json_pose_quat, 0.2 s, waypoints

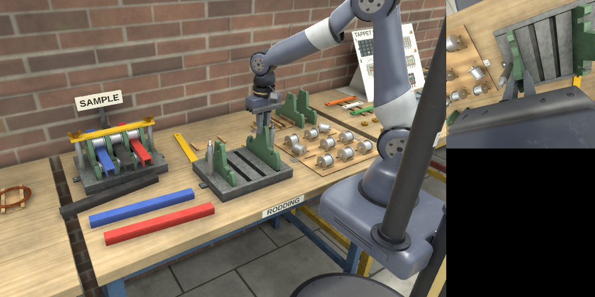R 421 189 136, -6 0 -100, 1 100 0, 14. Base. Camera -373 806 633, 75 -44 -50, -51 -86 0
{"arm": {"position": [0.421, 0.189, 0.136], "rotation": [0.030, -0.003, -1.000, 0.001], "gripper": 0.014}, "base": [0.000, 0.000, 0.000]}

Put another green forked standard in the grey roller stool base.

{"arm": {"position": [0.418, 0.189, 0.132], "rotation": [0.015, -0.003, -1.000, 0.001], "gripper": 0.000}}
